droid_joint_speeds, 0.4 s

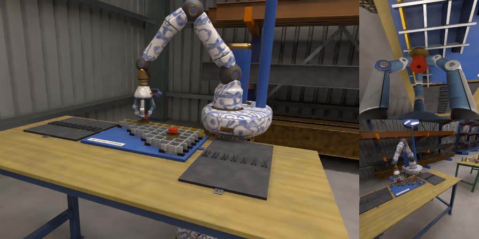R joints 50 30 -18 115 16 37 -42, 238 -378 934, 1 0 -100, 81 -59 1, 32, tips 0 -24 146, 21 12 146, -21 12 146. Torso joints 589. Base. Camera 1283 234 1207, -90 -36 -23, -38 93 3

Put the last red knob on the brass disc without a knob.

[0.05, -0.01, 0.06, -0.01, -0.06, 0.00, -0.18, 0.74, 0.000, -0.023, 0.006, 0.024, 0.015, 0.006, -0.022, 0.017, 0.006, 0.000, 0.000, 0.000, 0.000]
